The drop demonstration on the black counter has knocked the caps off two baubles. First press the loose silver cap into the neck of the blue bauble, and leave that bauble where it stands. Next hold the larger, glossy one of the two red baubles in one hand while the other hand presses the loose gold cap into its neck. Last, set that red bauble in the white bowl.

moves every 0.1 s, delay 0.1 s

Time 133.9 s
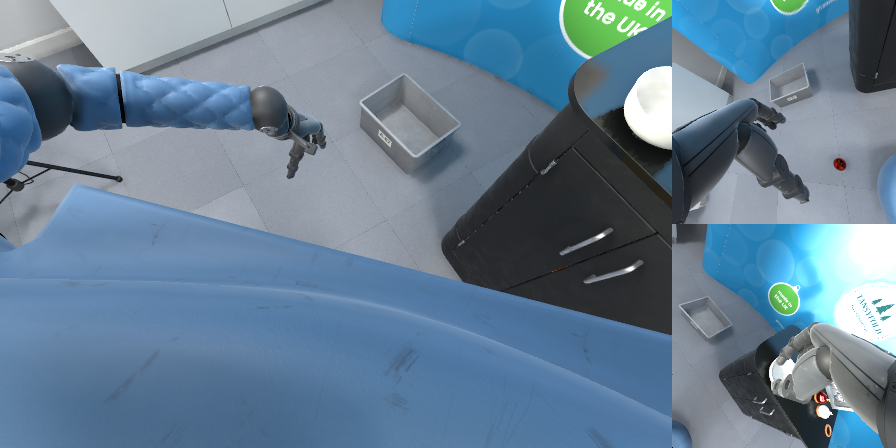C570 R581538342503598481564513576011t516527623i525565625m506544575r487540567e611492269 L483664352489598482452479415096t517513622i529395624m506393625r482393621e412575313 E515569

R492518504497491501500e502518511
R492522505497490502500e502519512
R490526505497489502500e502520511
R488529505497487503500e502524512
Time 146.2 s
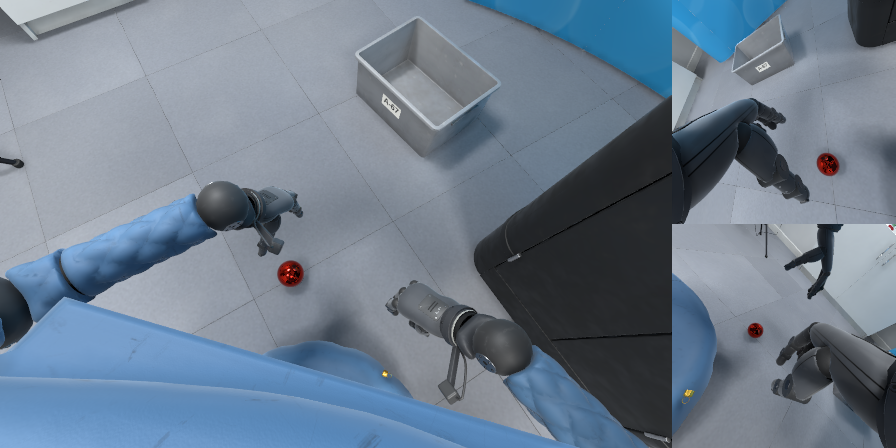C568 R535664270500600499428501570011t516527623i525565625m506544575r487540567e601596197 L471659312490598480452478415096t517513622i529395624m506393625r482393621e398597260 E515569

R500514500e502518502 L500514500501500500500e502523497
R501508500501500500500e502515501 L500508500e502519497
R500502500 L500501501e503511497
hold
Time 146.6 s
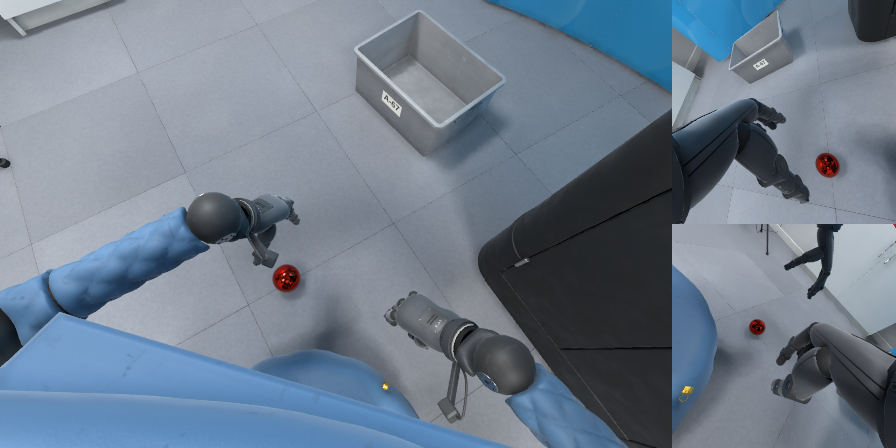C569 R533666261500600499430500572011t516527623i525565625m506544575r487540567e597599187 L469661305489598482450479416096t517513622i529395624m506393625r482393621e395602252 E515569

hold
hold
R500500500
hold
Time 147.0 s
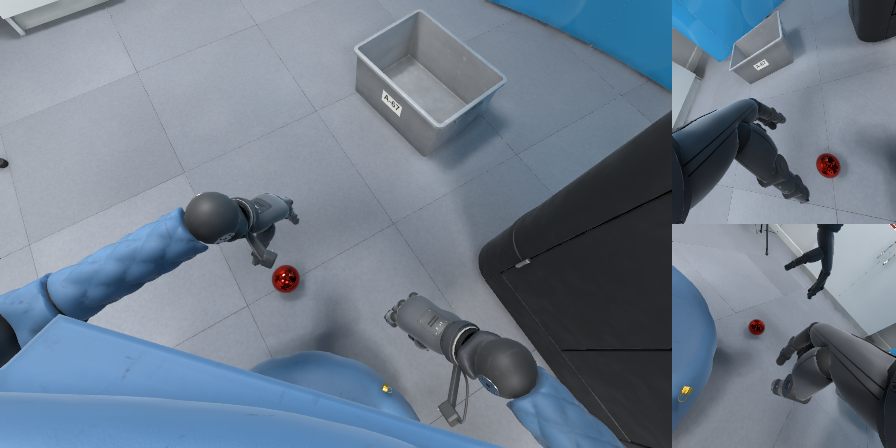C569 R532665260500600500430500572011t516527623i525565625m506544575r487540567e597598186 L469660304489598482450479416096t517513622i529395624m506393625r482393621e396601251 E515569

hold
hold
hold
hold
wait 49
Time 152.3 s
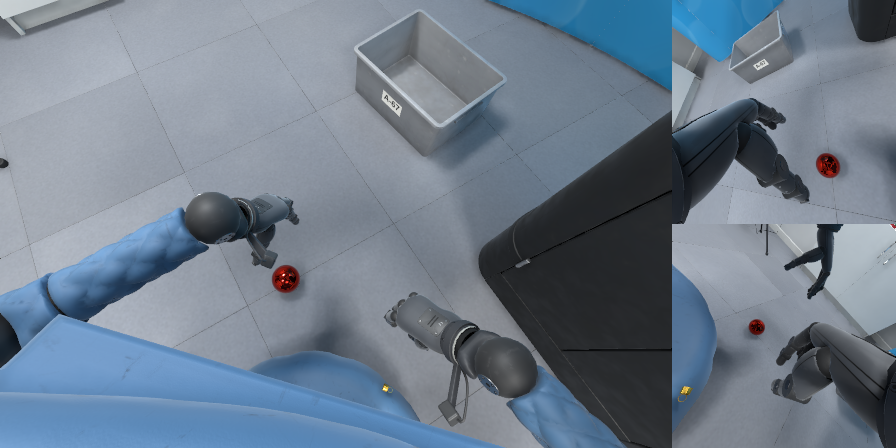C569 R532665260500600500430500572011t516527623i525565625m506544575r487540567e597599186 L469660304489598482450479416096t517513622i529395624m506393625r482393621e396601251 E515569

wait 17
L499511499501498500500
L499525498501496500500
L498537497501495500500
L498543497501494500500
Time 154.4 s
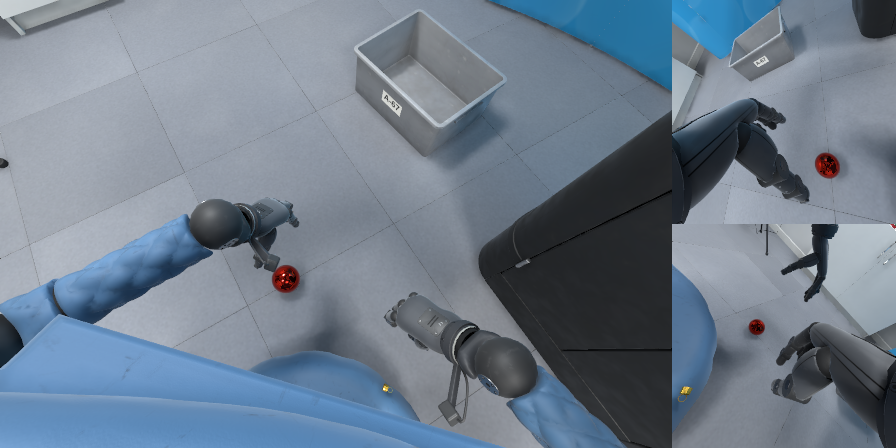C569 R532665260500600500430500572011t516527623i525565625m506544575r487540567e597599186 L469666304490598482452479415096t517513622i529395624m506393625r482393621e397602249 E515569

L497546496501494500500
L497546497501493500500
L497547497501493500500
L497547497502494500500
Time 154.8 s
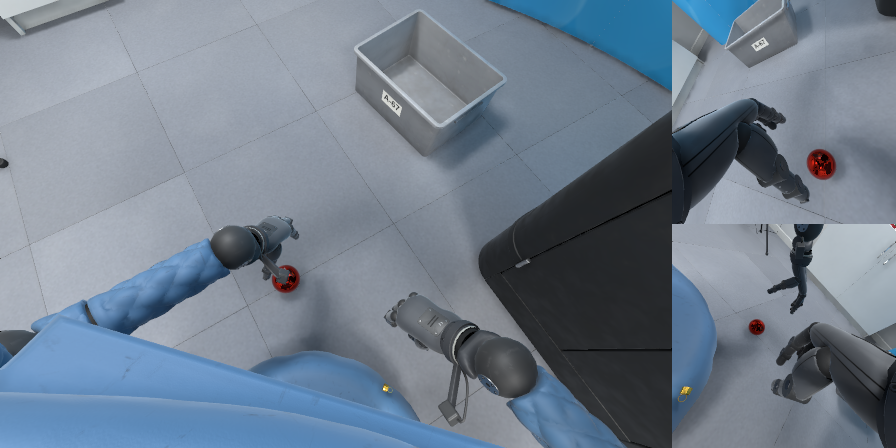C569 R532665260500600500430500572011t516527623i525565625m506544575r487540567e597599186 L468686303491598482461480410096t517513622i529395624m506393625r482393621e405606244 E515569

L497546497502494500500
L498544497501493500500
L498536498501495500500e526506506
L498525498501497500500e519504507
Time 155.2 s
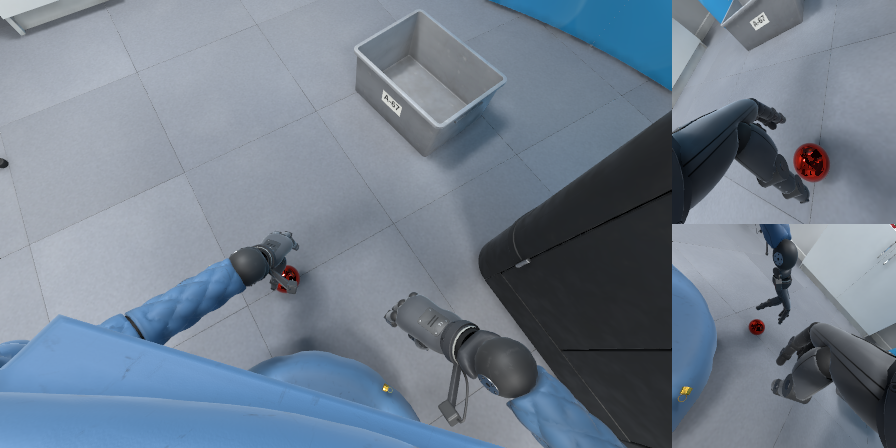C569 R532665260500600500430500572011t516527623i525565625m506544575r487540567e597599186 L467708302493598482470481406096t517513622i529395624m506393625r482393621e417610243 E515569

L498512499e511502504
Le505501502
L500498500500499501500
hold
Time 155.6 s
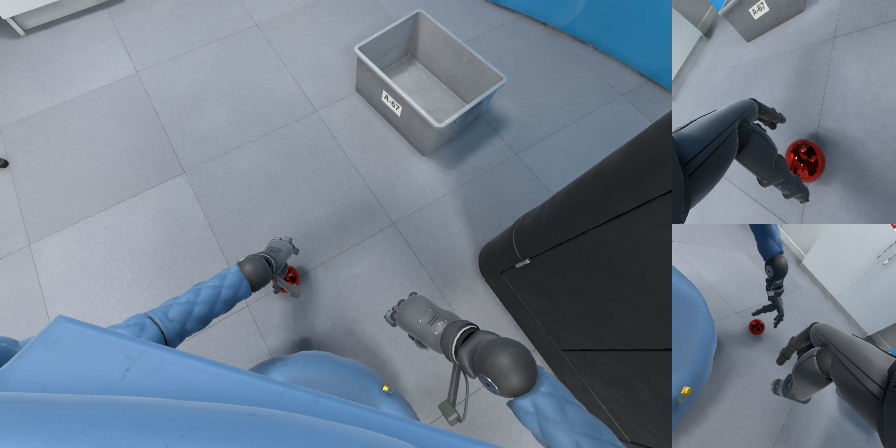C569 R532665260500600500430500572011t516527623i525565625m506544575r487540567e597598186 L466715301494598483473482406096t517513622i529395624m506393625r482393621e422611244 E515569

L500499499500500500500
hold
hold
hold
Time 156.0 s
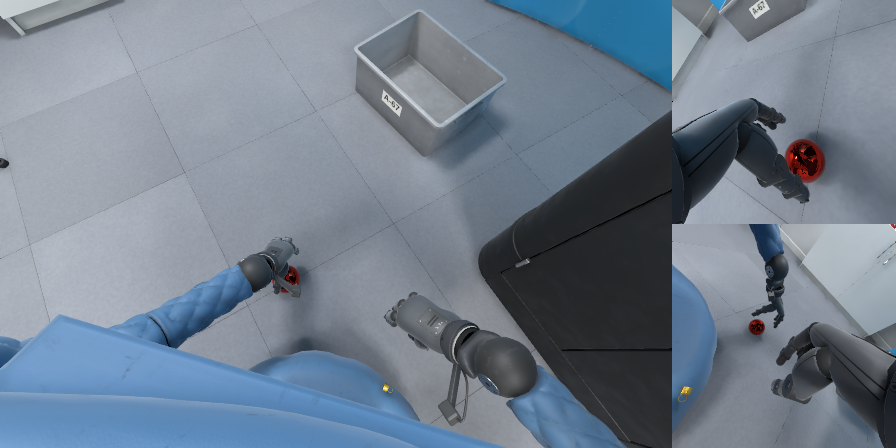C569 R532665260500600500430500572011t516527623i525565625m506544575r487540567e597599186 L467715301493598483473481405096t517513622i529395624m506393625r482393621e422612244 E515569

hold
L499498501
hold
hold
hold
hold
hold
hold
L500499500
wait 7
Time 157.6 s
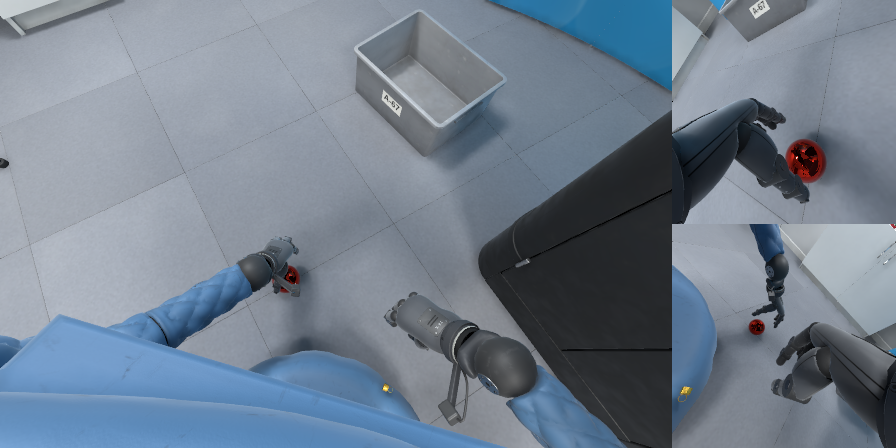C569 R532665260500600500430500572011t516527623i525565625m506544575r487540567e597599186 L466715301493598483473481405096t517513622i529395624m506393625r482393621e422612244 E515569

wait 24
Le497499506
Le492498512
Le490497516
Le491497517
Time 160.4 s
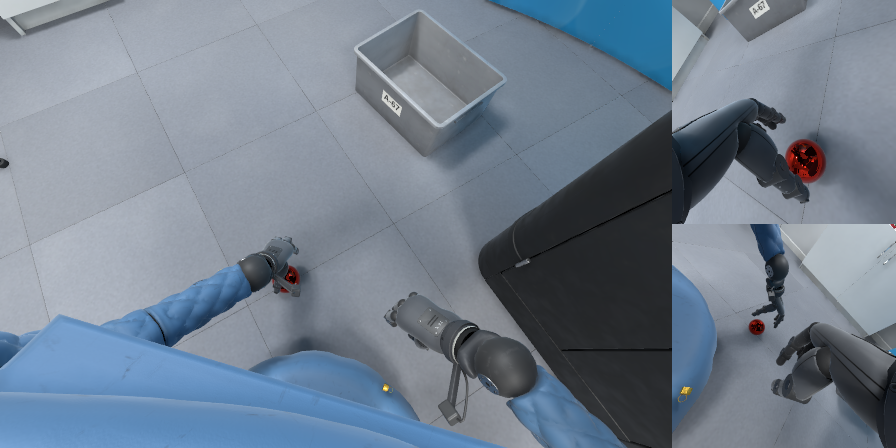C569 R532665260500600500430500572011t516527623i525565625m506544575r487540567e597599186 L466715301493598483473481405096t517513622i529395624m506393625r482393621e420611247 E515569

Le492496517
Le493496517
L500498500e494496518
Le495496518
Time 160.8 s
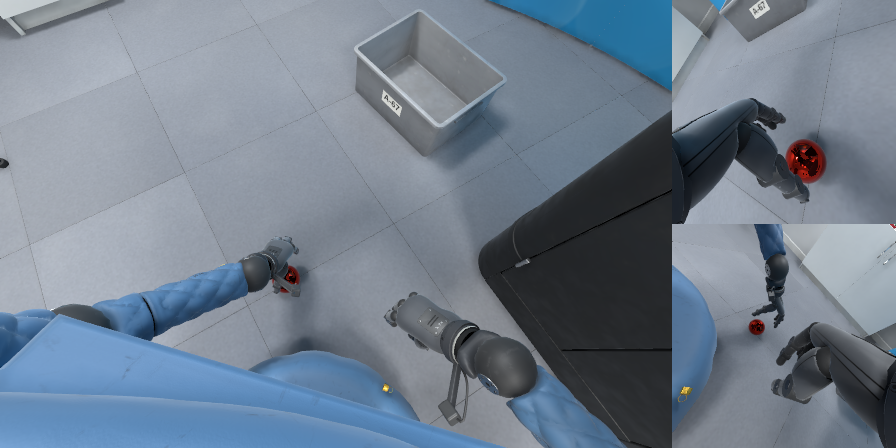C569 R532665260500600500430500572011t516527623i525565625m506544575r487540567e597599186 L466715301493598483473482405096t517513622i529395624m506393625r482393621e416609254 E515569

L499505499e503498514
L497520497e518503506
L497528495e531507501
L498529494e537506501
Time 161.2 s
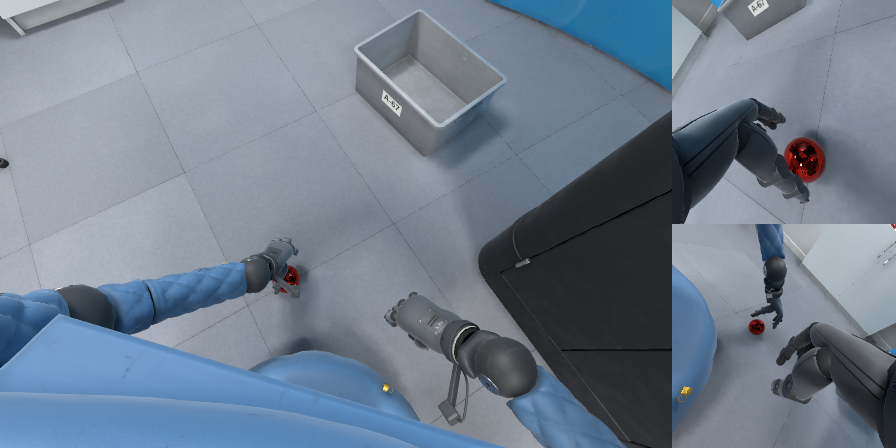C569 R532665260500600500430500572011t516527623i525565625m506544575r487540567e597599186 L466719301493598483473481405096t517513622i529395624m506393625r482393621e418609259 E515569

L499524495501500500500e540504504
L498518496e539502505
L498511498e536499507
L499507497e531498508
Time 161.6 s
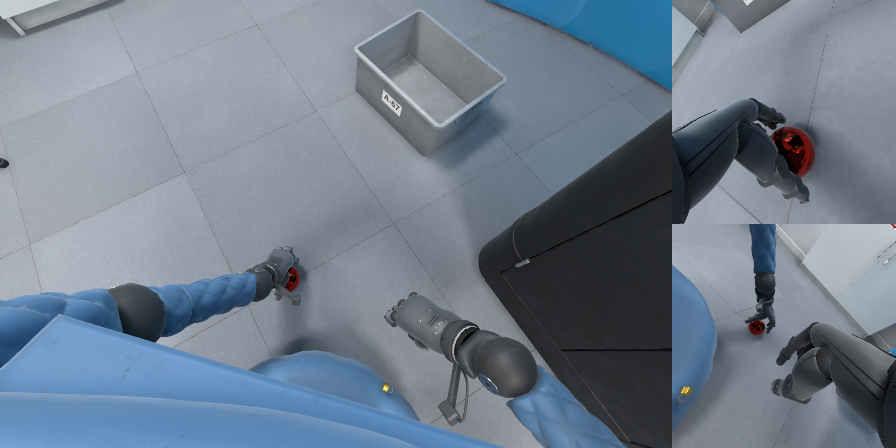C569 R532665260500600500430500572011t516527623i525565625m506544575r487540567e597599186 L465731299494598483473482405096t517513622i529395624m506393625r482393621e434611260 E515569

L500503498e522498506
Le511499503
hold
hold
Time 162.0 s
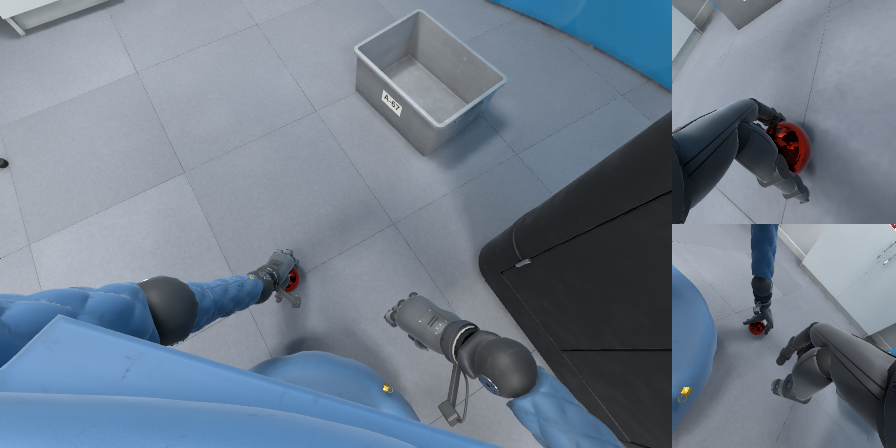C569 R532665260500600500430500572011t516527623i525565625m506544575r487540567e597598186 L465733298493598483473482405096t517513622i529395624m506393625r482393621e443610261 E515569

Lt500491502i500502501m500502500r500502500
Lt500489502i500505501m500505500r500505500
hold
Lt500494500i500505500m500504500r500505500
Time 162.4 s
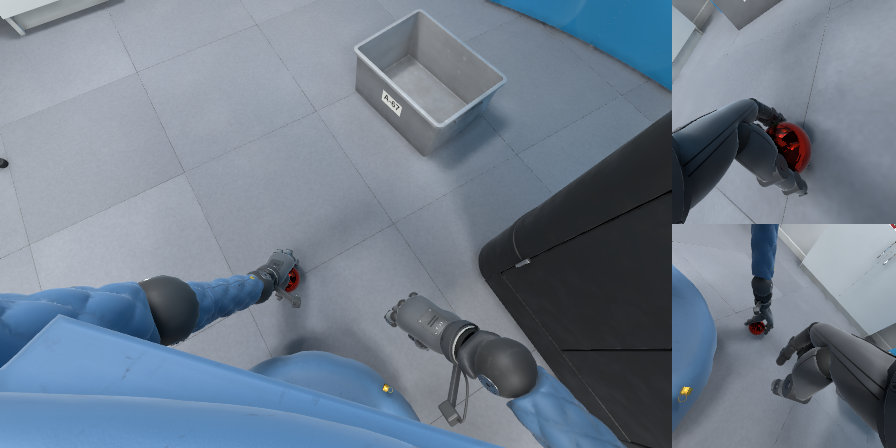C569 R532665260500600500430500572011t516527623i525565625m506544575r487540567e597599186 L465733298493598483473482405090t517504624i529399625m506396625r482396621e443610262 E515569

Lt500496500i500504500m500504500r500505500
Lt500496500i500504500m500504500r500505500
Lt500495500i500504500m500504500r500505500
Lt500494500i500504500m500505500r500505500
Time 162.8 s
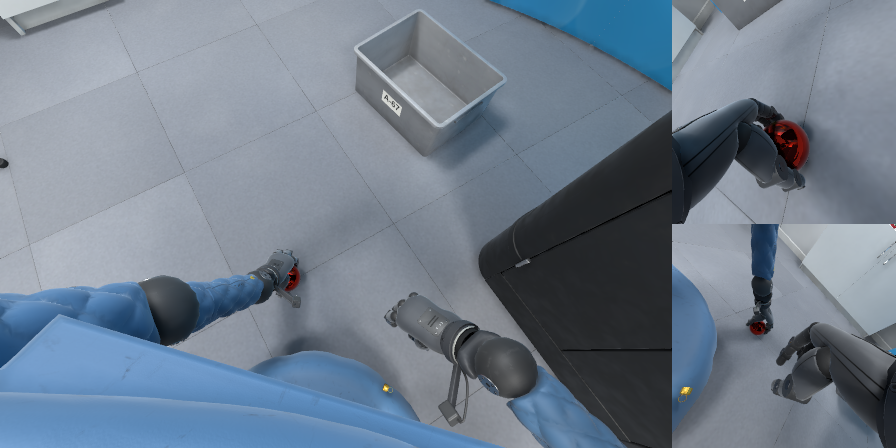C569 R532665260500600500430500572011t516527623i525565625m506544575r487540567e597599186 L465733298493598483473482405080t517499624i528405625m506401625r483402621e443610262 E515569

Lt500494500i500504500m500505500r500505500
Lt500499500i500499500m500505500r500505500
Lm500505500r500505500
Lt500494500i500503500m500501500
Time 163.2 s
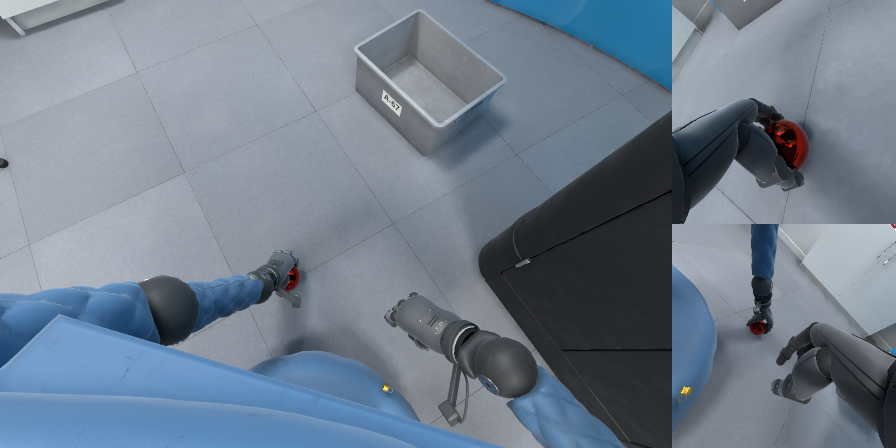C569 R532665260500600500430500572011t516527623i525565625m506544575r487540567e597599186 L465733298493598483473482405075t517497623i528405625m506406625r483409621e443610262 E515569

Lt501480500i499511501m500504500
Lt501469497i499517501m500507500
L500497499t502466496i499519501m500510500
Li499520500m500511499r500501500
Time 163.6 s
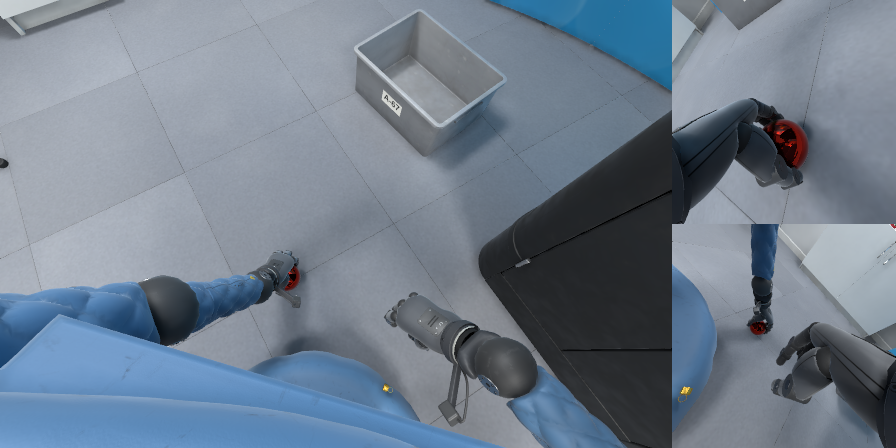C569 R532665260500600500430500572011t516527623i525565625m506544575r487540567e597599186 L465733298493598483473482405071t516493624i528406625m506406625r484411621e443610262 E515569

hold
Lt504468495
hold
hold
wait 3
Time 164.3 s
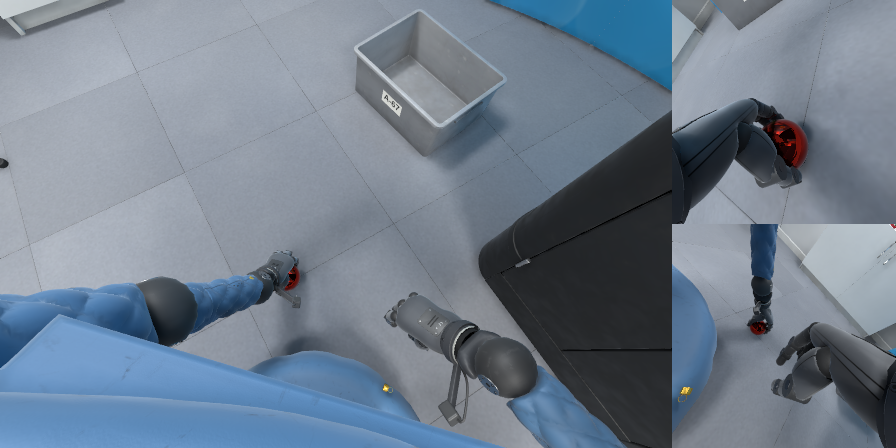C569 R532665260500600500430500572011t516527623i525565625m506544575r487540567e597599186 L465733298493598483473482405071t515493624i528406625m506406624r484412621e443610261 E515569

Le506498504
Lt505468495
L501497499e497500500
L502495497e481504492
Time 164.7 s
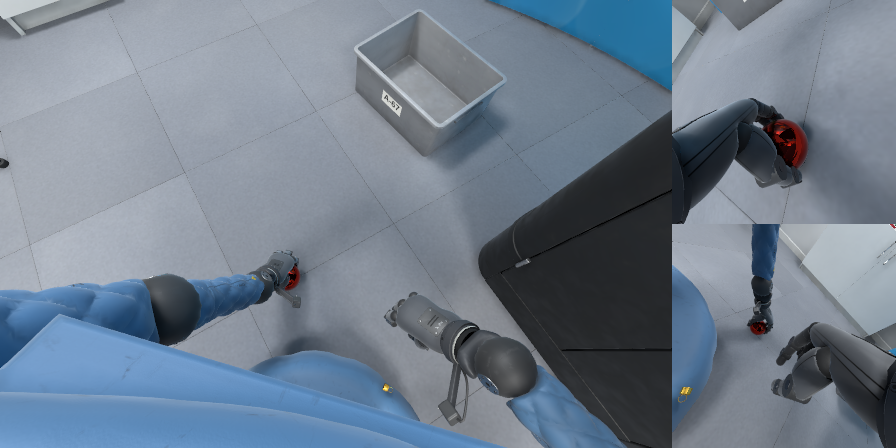C569 R532665260500600500430500572011t516527623i525565625m506544575r487540567e597599186 L465733298493598483473482405071t516493624i528406625m506406624r484412621e444610262 E515569

L499490500e471505486
L496487503e473502488
L498487502e479500493
L500484500500500500500e476500493
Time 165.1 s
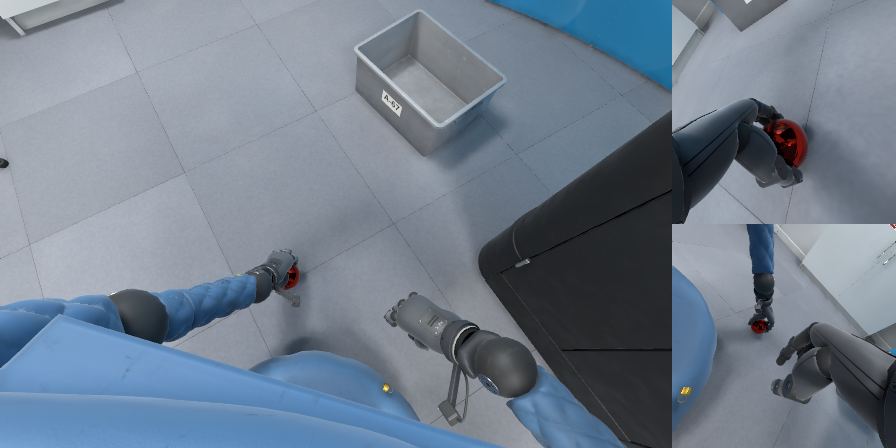C569 R532665260500600500430500572011t516527623i525565625m506544575r487540567e597599186 L465730299493598483474482405071t517493624i528406625m506406624r484412621e433611258 E515569

L500476500e467498491
L500468500500500499500e462495493
L501462500499500497500
L503458500499500495500
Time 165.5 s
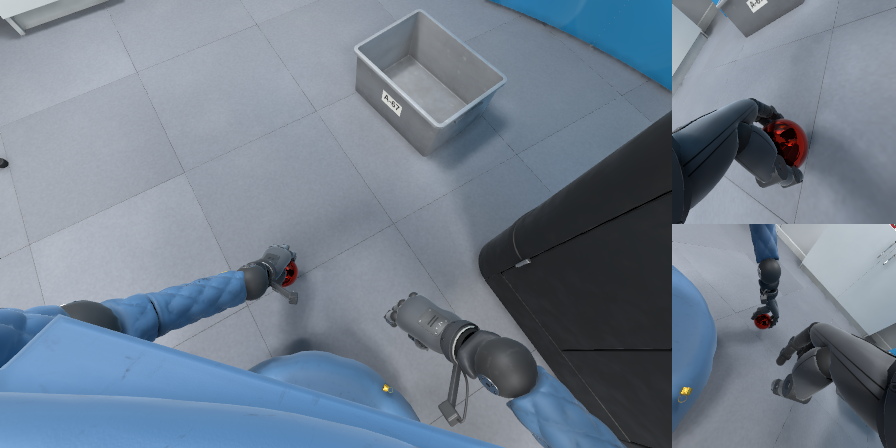C569 R532665260500600500430500572011t516527623i525565625m506544575r487540567e597599186 L464718298494598483474482405071t517493624i528406625m506406624r484412621e419610254 E515569

L504455499498501493500
L505453500497500491500
L505452500497500490500e466482508
L505452500497500489500e469481510
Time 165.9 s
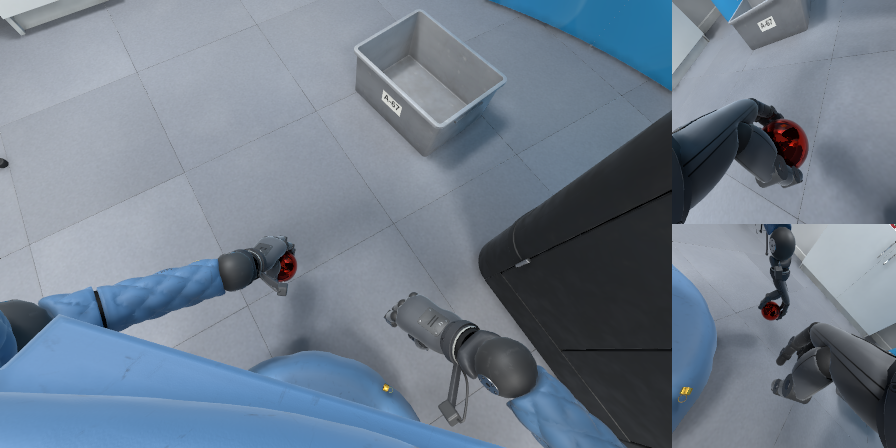C569 R532665260500600500430500572011t516527623i525565625m506544575r487540567e597599186 L466699298505598479472481406071t517493624i528406625m506406624r484412621e402604253 E515569

L505453500497500489500e472481509
L505453501497500489500e475481508
L505453501497500490500e477480509
L505453500497500490500e479480509
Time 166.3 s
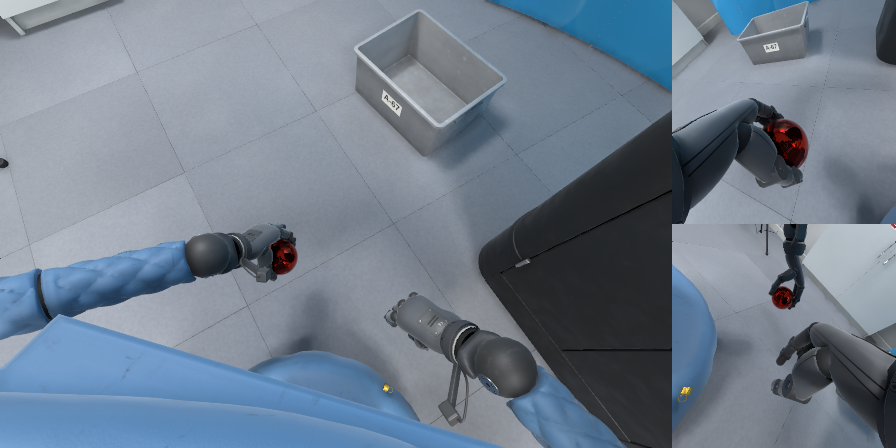C569 R532665260500600500430500572011t516527623i525565625m506544575r487540567e597599186 L469678298520595475468482407071t517493624i528406625m506406624r484412621e388595257 E515569

L505453501498500489500e480479509
L505453500497500489500e481479510
L505453500497500490500e483478510
L504456500497500491500
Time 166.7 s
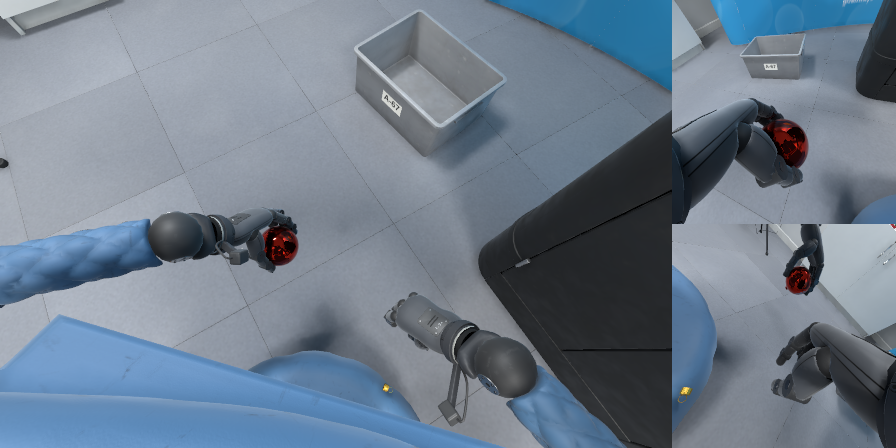C569 R532665260500600500430500572011t516527623i525565625m506544575r487540567e597599186 L472657298535589471466483408071t517493624i528406625m506406624r484412621e379586260 E515569

L503464500498500492500
L503476500499500494500
L502488500
hold
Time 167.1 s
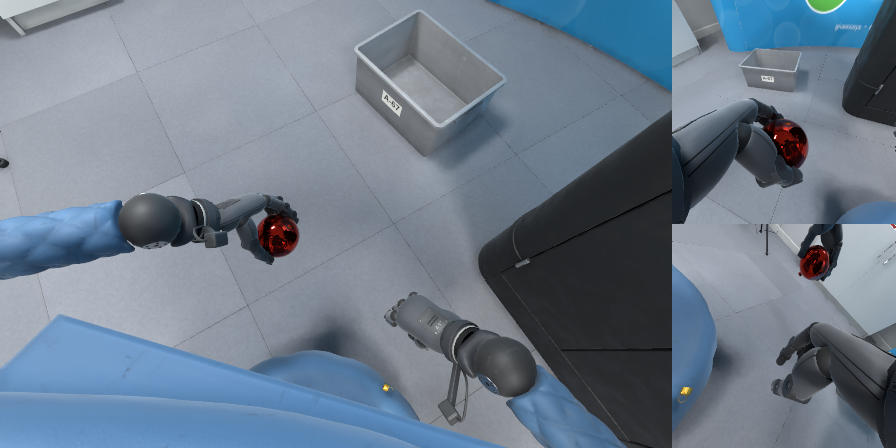C569 R532665261500600500430500572011t516527623i525565625m506544575r487540567e597599186 L474644298544584469464484408071t517493624i528406625m506406624r484412621e374578263 E515569

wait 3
Ri500501500
Rt500494501i501508501m500500506r500500502
Rt500481502i502522502m500507525r500500518
Rt500469500i503530500m500532544r499516542
Rt501467498i503529498m500556542r497547551
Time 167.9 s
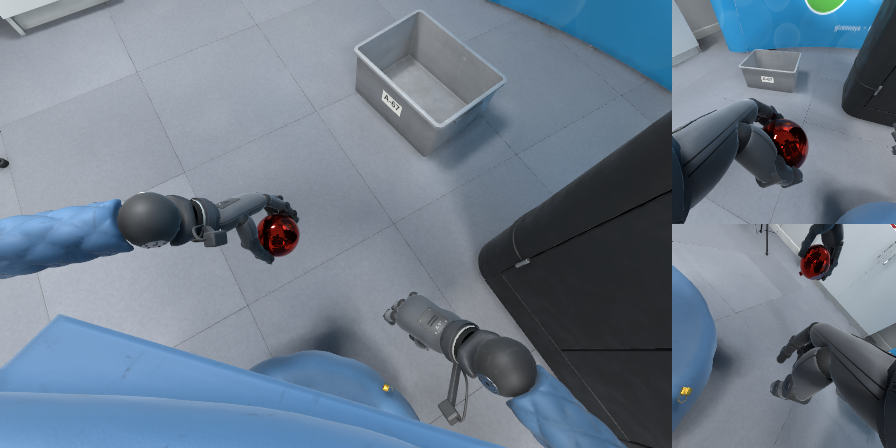C569 R532665261500600500430500572022t516520625i526574627m506544584r487539572e597599186 L474644298544584468464484408071t517493624i528406625m506406624r484412621e373578263 E515569

Ri502520496m500551523r495560535
Ri501511497m500534505r496550513
Rt500496499m500515499r498525500
Rr499512498
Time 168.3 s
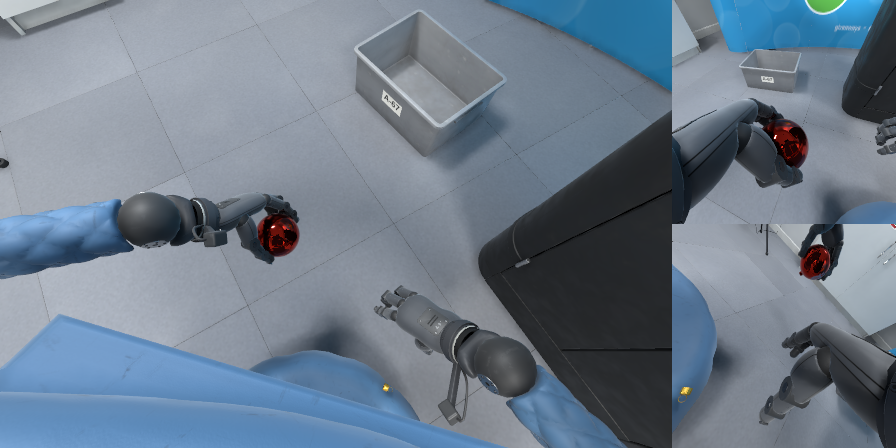C569 R532665261500600500430500572096t517489622i529603625m506600625r483595623e597599186 L474644298544584468464484408071t517493624i528406625m506406624r484412621e373578263 E515569

R499498501501500501500 L500498499499499499500
R495497505503501505500 L502498500498497495500
R490496509504502509500 L505497501498495491500
R487496513506503513500 L507496501497493488500
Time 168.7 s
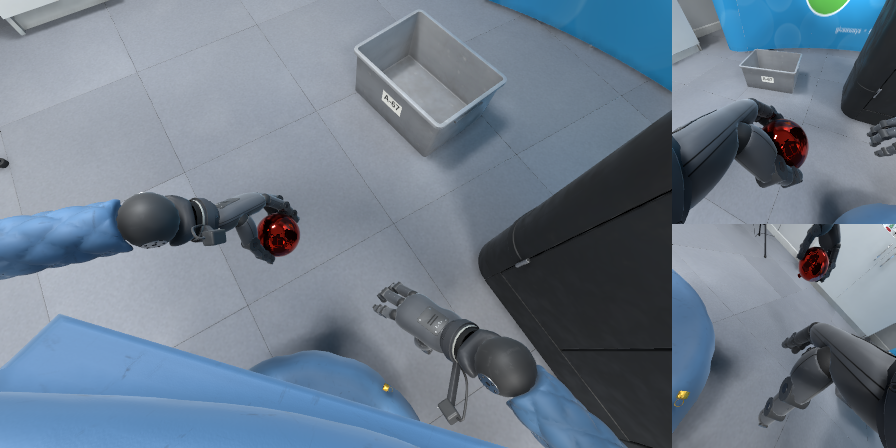C569 R531665262496600502431496572096t517487622i529603624m506607624r482607621e597599186 L474644298547582468465484408071t517493624i528406625m506406624r484412621e373578263 E515569

R484495516507504515500 L508496502497492485500
R483495517508504516500 L509496502497491484500
R484494516508504516500 L509496502496491484500
R486494515507504516500 L509496501496491484500
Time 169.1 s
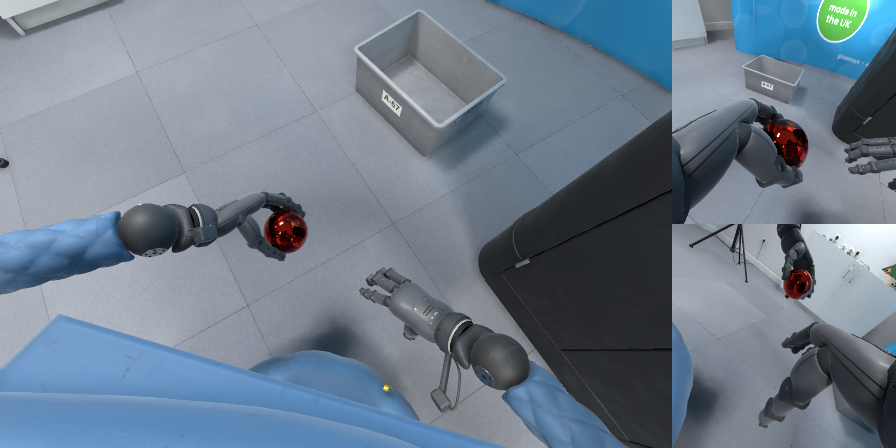C569 R524663269475596513438474574096t517487622i529603624m506607624r482607621e597600189 L478642299567568471473486405071t517493624i528406625m506406624r484412621e374581257 E515569

R488493514507503517500 L510496501496491484500
R490492513508504517500 L510497501496491485500
R493491512508504516500 L509497502497491485500
R495489511508504516500 L509496501497491484500
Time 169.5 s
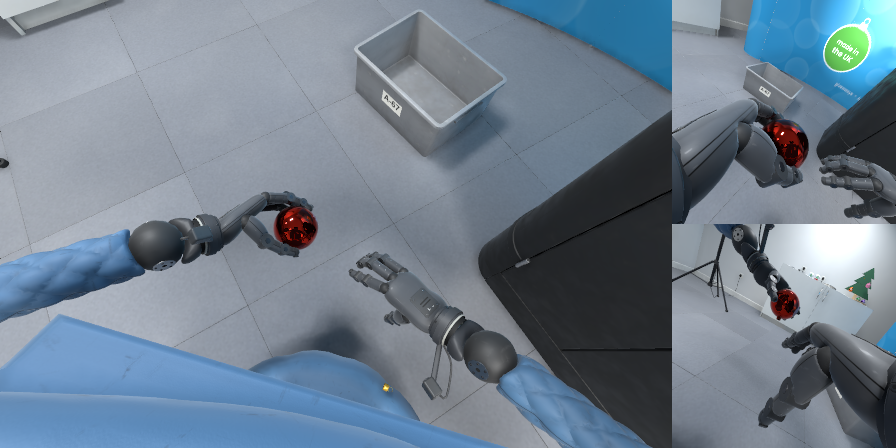C569 R518660276453585525452452573096t517487622i529603624m506607624r482607621e601599198 L483640300585548477483485403071t517493624i528406625m506406624r484412621e377586250 E515569

R497488510507504516500 L510496501496491484500
R498487508507503516500 L511497501496491485500
R499486508508503517500 L511497501496491485500
R500486508508504517500 L510496501496491484500
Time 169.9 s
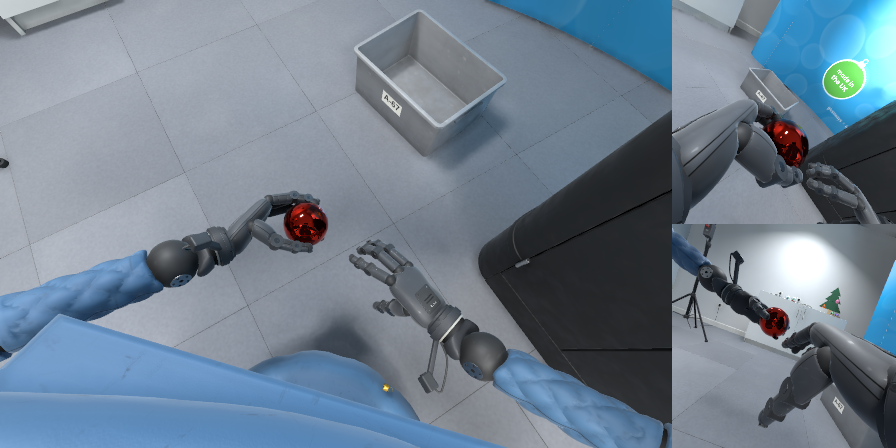C569 R516655281437568537470434569096t517487622i529603624m506607624r482607621e605597209 L488638301596525488492482402071t517493624i528406625m506406624r484412621e382592244 E515569

R501486507508504516500 L510497501496491484500
R501486507508504516500 L511497501496491485500
R501486507507504516500 L512497500496491485500
R501486508507504516500 L512497500496491484500
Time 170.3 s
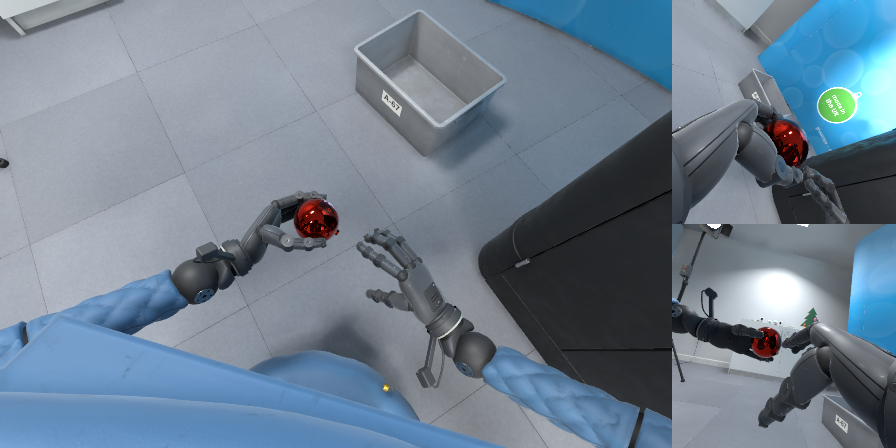C569 R516649285425545549492421560096t517487622i529603624m506607624r482607621e601600213 L493636303600501501501476403071t517493624i528406625m506406624r484412621e390598239 E515569

R501486508508504516500 L511496501496491484500e526514488
R501486508508504516500 L511496501496491485500e527514488
R501487507507504516500 L511497500497491486500t505469495i498521500
R500487507507504516500 L509497500497493489500
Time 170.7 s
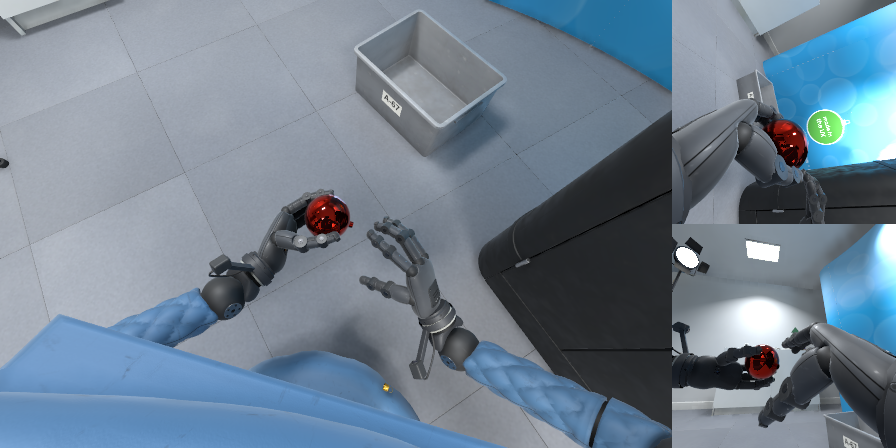C569 R516642289420519557516415550096t517487622i529603624m506607624r482607621e593604216 L498635304596477515508469405071t517493624i528406625m506406624r484412621e401604233 E515569

R499487507507504515500 L506497500498496492500
R499490506506503512500 L503498500499498496500
R500493504504502508500
R500495502
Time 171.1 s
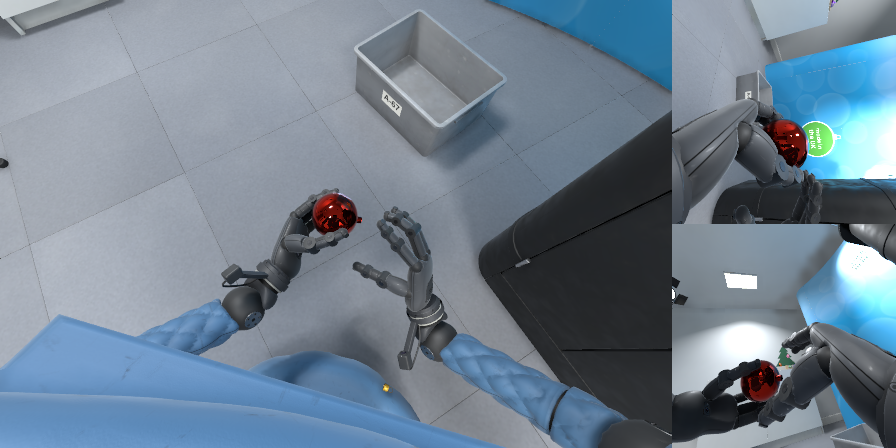C569 R516636292422495562537416540096t517487622i529603624m506607624r482607621e583608219 L501633304591466523510465407071t518493624i528406625m506406624r484412621e407607231 E515569

hold
R500499500500500500500 Lt502468495
hold
hold
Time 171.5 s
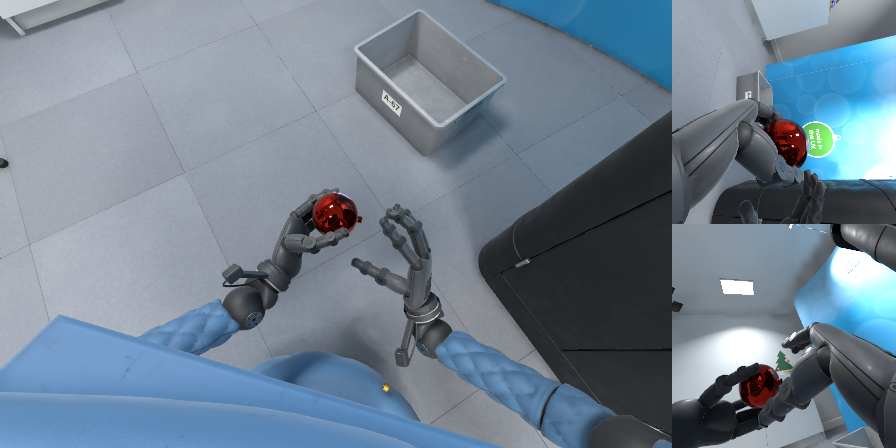C569 R516635293422492562540417539096t517487622i529603624m506607624r482607621e582608220 L501633304591466523511464407071t518493624i528406625m506406624r484412621e407607231 E515569

R486497508
R473496518
R469495522
R473496521
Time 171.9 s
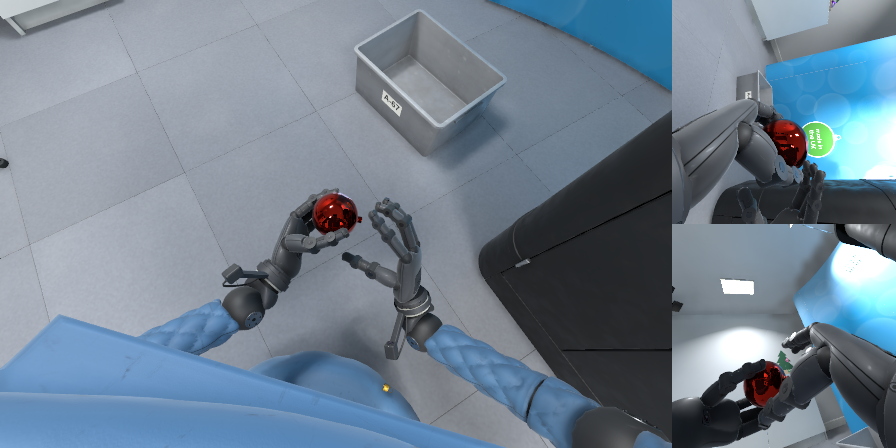C569 R510635297422491562540417539096t517487622i529603624m506607624r482607621e577609223 L501633304591466523511464407071t517493623i528406625m506406624r484412621e407607231 E515569

R478496516
R484497511
R492498506
hold
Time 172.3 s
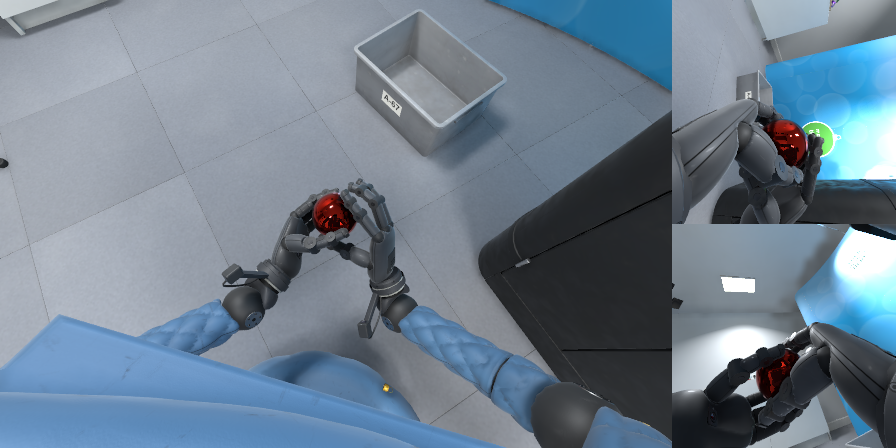C569 R501634304422491562540417539096t517487622i529603624m506607624r482607621e567609229 L501633304591466523511464407071t517493623i528406625m506406624r484412621e407607231 E515569

hold
Rt500502501i500499500m500497500r500497500
Rt500504501i500497500m500494500r500495500
Ri500497500r500495500
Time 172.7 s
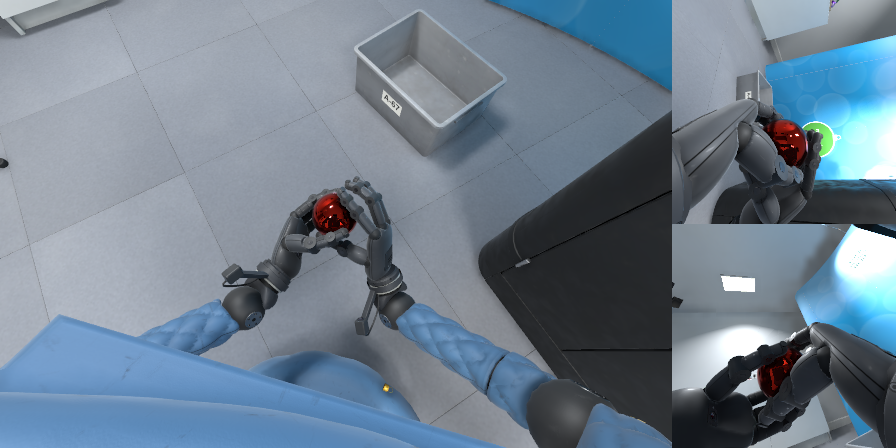C569 R500634305422492562540417539096t517488622i529601625m506605624r482605621e567609229 L501633304591466523511464407071t517493623i528406625m506406624r484412621e407607231 E515569

Rt500507501i500499499m500494500r500495500
Ri501505498m500494500r500495500
Rt500501500m500494500r500495500
Rm500494500r500495500
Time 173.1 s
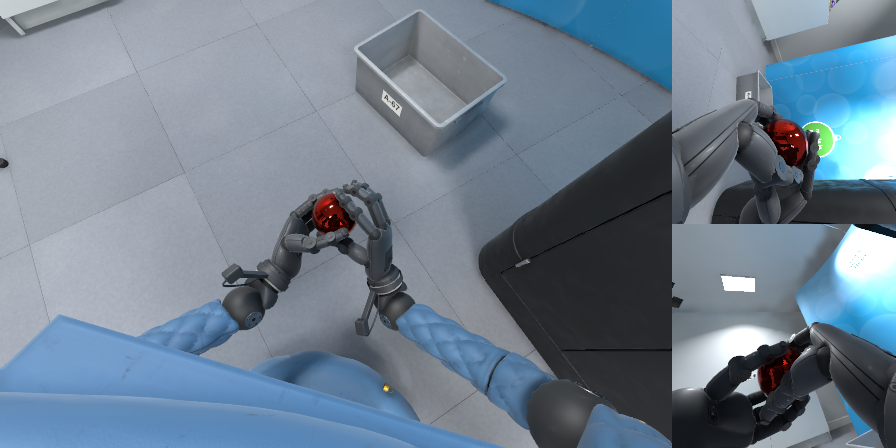C569 R500634305422492562540417539090t517491622i528598626m506597624r483599621e567609229 L501633304591466523511465407071t517493623i528406625m506406624r484412621e407607231 E515569

Rt500500501m500494500r500495500
Rm500495500r500495500
Rm500495500r500495500
Rm500499500r500495500
